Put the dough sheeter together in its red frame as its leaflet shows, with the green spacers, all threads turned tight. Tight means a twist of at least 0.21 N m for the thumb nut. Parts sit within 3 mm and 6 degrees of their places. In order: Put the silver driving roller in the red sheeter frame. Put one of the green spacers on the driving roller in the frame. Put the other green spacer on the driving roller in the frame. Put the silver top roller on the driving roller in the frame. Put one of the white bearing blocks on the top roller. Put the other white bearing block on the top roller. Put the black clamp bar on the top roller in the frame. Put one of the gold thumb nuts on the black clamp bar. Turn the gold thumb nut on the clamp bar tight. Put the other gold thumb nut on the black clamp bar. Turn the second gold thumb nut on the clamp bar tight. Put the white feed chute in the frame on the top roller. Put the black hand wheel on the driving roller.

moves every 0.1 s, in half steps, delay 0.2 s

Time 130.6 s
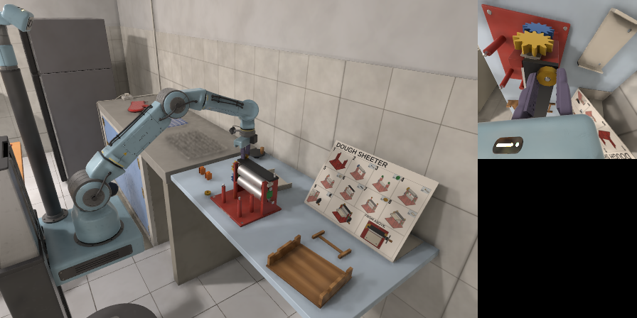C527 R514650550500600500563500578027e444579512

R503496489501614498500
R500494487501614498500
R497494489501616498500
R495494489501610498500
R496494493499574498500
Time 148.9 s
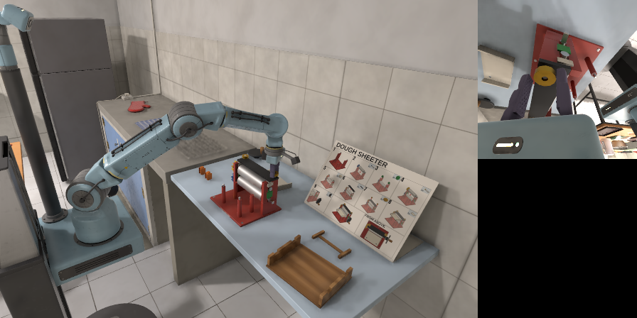C527 R537649502500600500456500410038e461583475

R500500500500502500462
R503498503500510500500
R504498505500524500500
R498498509500556500500
R494498508499584498500
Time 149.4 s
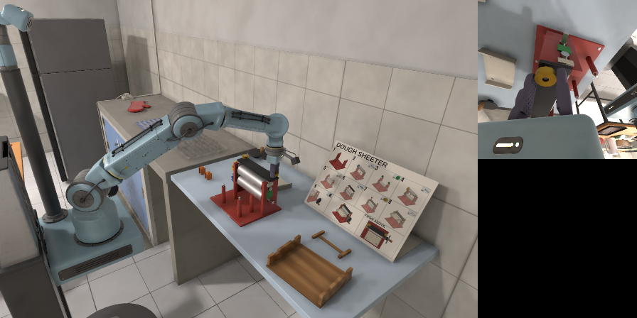C527 R537649503500600500452500413028e461583475

R493498511499600498500
R495498512499606498500
R497498511501606498500
R500498513501604498500
R502498512499608498500
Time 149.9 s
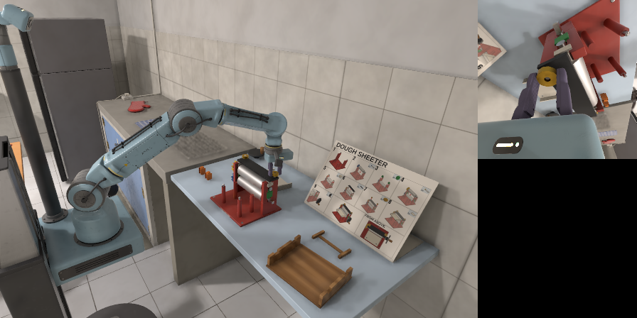C527 R536649505499600500403499477027e460582481

R504498513499610498500
R506498513499610496500
R507498510499612496500
R509496508499610498500
R511496507499612498500
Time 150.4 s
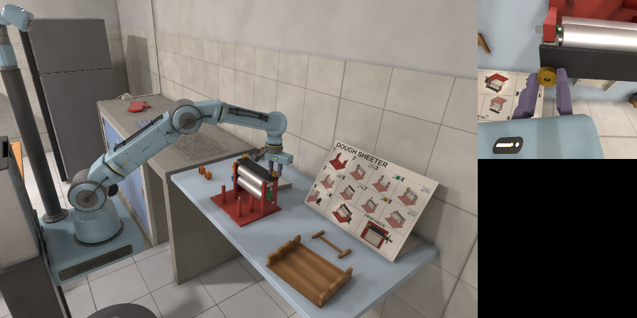C527 R537649508499600500429499570027e459583488

R512496505499610498500
R511496503499610498500
R513496500499610498500
R511496497499610498500
R509496495499610498500
